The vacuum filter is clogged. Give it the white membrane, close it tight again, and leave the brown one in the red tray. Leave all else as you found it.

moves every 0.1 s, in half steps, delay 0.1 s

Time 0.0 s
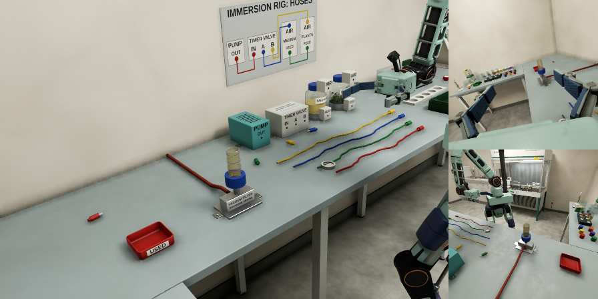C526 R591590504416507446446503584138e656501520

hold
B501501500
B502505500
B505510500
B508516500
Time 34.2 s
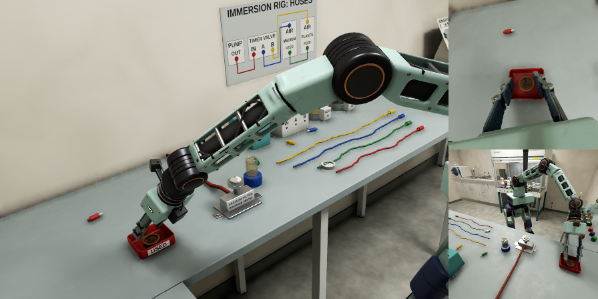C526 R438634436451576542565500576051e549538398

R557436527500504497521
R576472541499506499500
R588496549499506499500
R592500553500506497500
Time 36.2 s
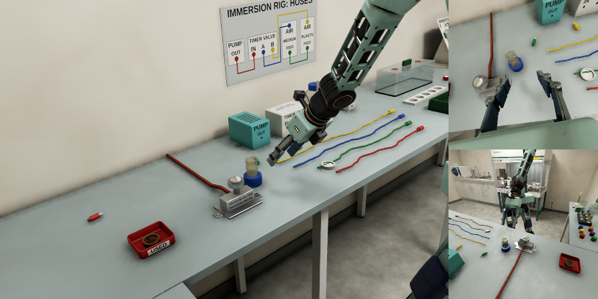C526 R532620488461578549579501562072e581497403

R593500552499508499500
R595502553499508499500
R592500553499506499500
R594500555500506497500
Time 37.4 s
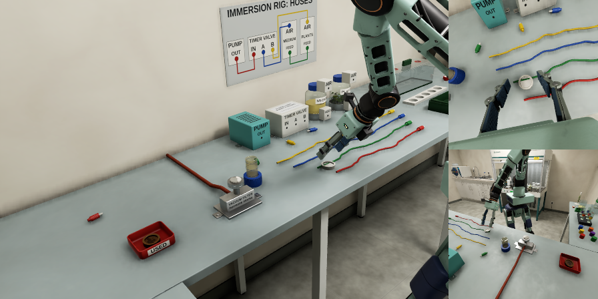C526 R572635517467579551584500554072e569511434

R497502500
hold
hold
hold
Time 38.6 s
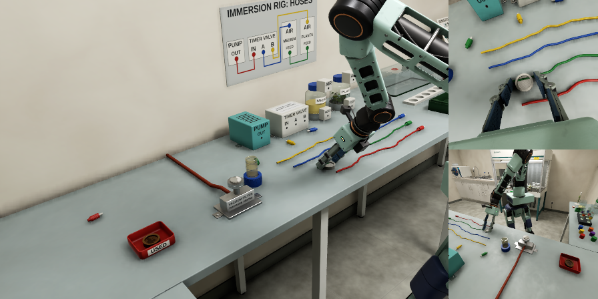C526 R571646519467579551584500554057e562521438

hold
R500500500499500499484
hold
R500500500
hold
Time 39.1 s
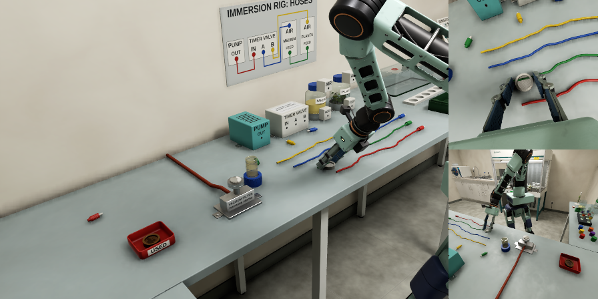C526 R571646519467580551584500554047e562521438

hold
hold
R500500500500500500495
hold
hold
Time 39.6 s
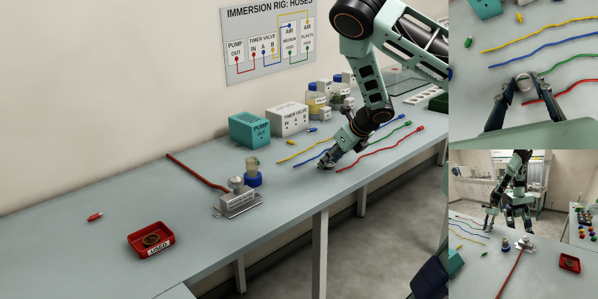C526 R571646519467580551584500554044e562521438

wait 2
R503480497
R505458491
R513438471
R509428454500496500500
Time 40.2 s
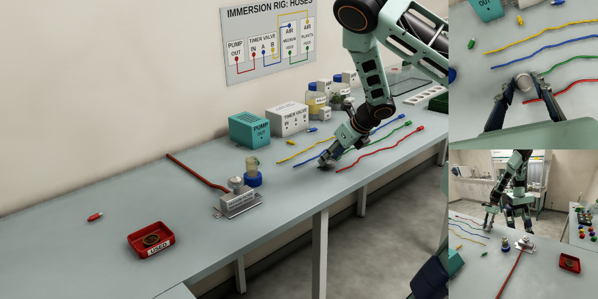C526 R572641518467580551584500554044e565517436

R477432447500490500500
R441446449500482500500
R415456453500478500500
R410462457500478500500
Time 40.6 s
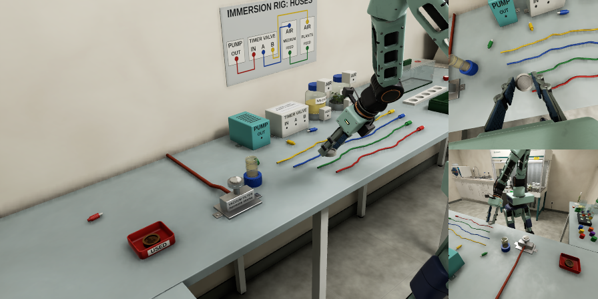C526 R567627507464580548580500560044e578501423

R409464458500478500500
R407468457501478501500
R407472457500478503500
R407474457499478501500
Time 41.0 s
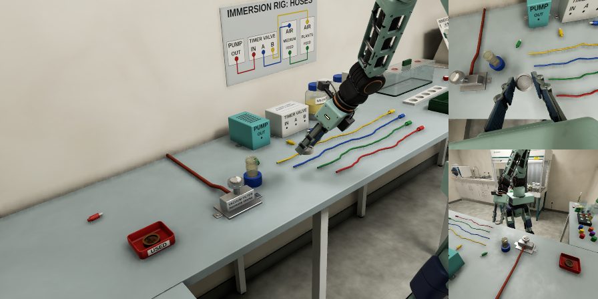C526 R547619498457580542569500572044e587494415

R406480455500478500500
R403484456500476500500
R403490456499476501500
R403494456499478501500
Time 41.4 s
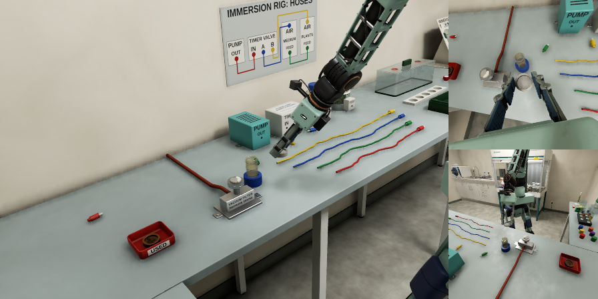C526 R526615488450580534556499583044e589492414

R403496453499478501500
R405498453501478501500
R422506462501484501500
R436516469499488501500e461526489
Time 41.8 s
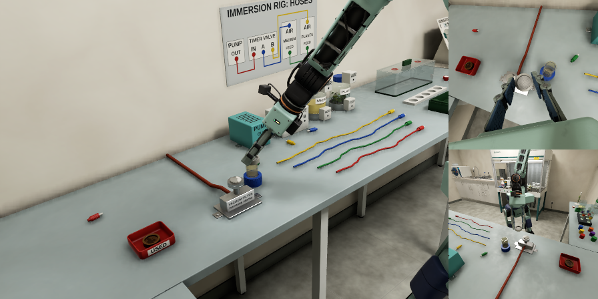C526 R505614478445580525541500591044e584495414

R459522479
R481522488
R494512497
hold
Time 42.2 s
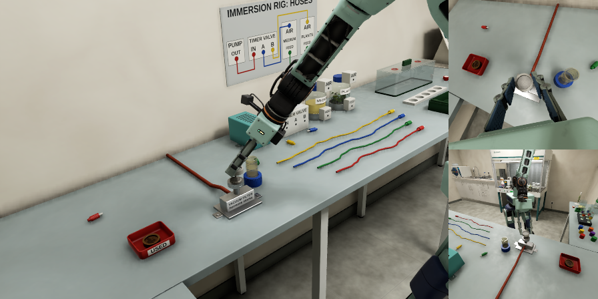C526 R495618473444580522536500593044e577500412

R501500501
hold
hold
R500512500
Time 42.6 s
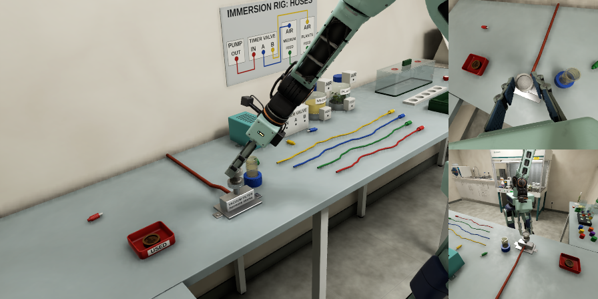C526 R495619473444580522536500593044e577501412

R501522499
R500524500
R500518500
R500516500
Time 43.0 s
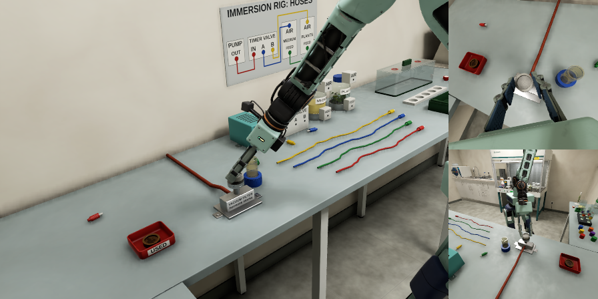C526 R495623473444580522536500593044e574503412

R500512500
R501508501
hold
hold
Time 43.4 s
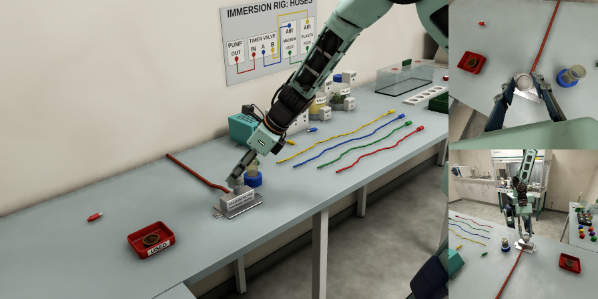C526 R495624473443579522536500593044e572504411

hold
R501502501500500500514
hold
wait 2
R501496499
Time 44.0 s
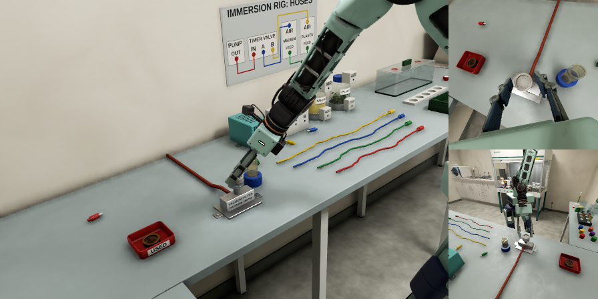C526 R495625473443579522536500593058e572504411

R506484497
R513468498500500500520
R526460518500504500500
R542462543500512500500
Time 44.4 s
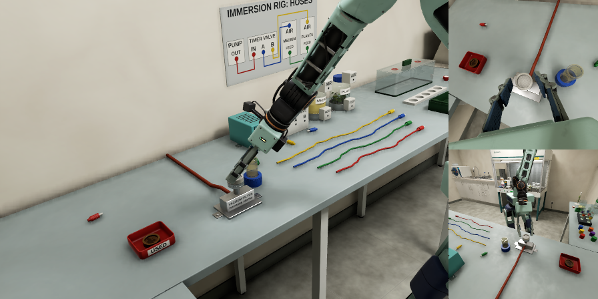C526 R497621473443579522536500593059e575501411

R547476567500516500500
R551490581501518501500
R553498585501520501500
R547502577501518501500
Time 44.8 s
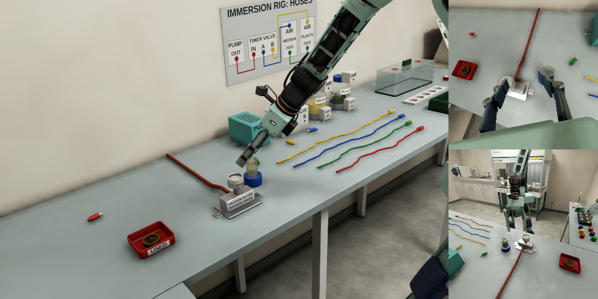C526 R507616486446579529546500589078e581498416

R530520556501512501500
R515540535500506500500
R502540515500504500500
R500528506
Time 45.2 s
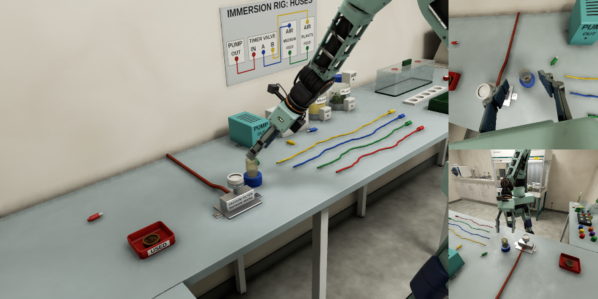C526 R514620499448578534554500584078e576501420

R500514500
hold
hold
hold
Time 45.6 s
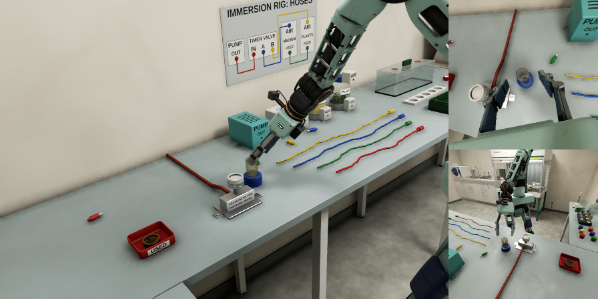C526 R514624500448578534555500583078e573504420

hold
R492516503500500500480
R482532508
R477544514
R477546514
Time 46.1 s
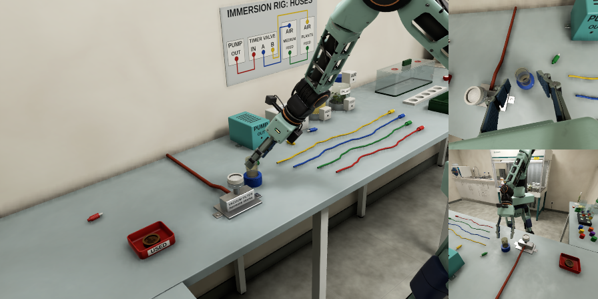C526 R511628501448578534555500583064e570507421

R481538512
R488524508
R494512503
R499504501
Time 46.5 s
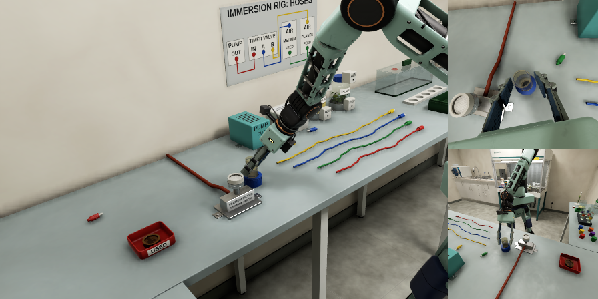C526 R508636503448578534555500583058e563515423

hold
R500498500500500500476
R500500500
hold
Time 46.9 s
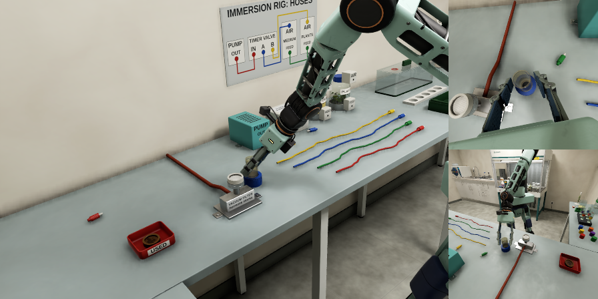C526 R508636503448578534555500583052e562516423

hold
hold
hold
R500500500500500500496
hold
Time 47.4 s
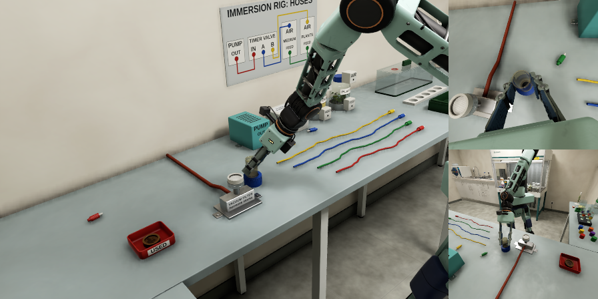C526 R508636503448578534555500583037e562516423

hold
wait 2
R500480500
R500458500
R501434499
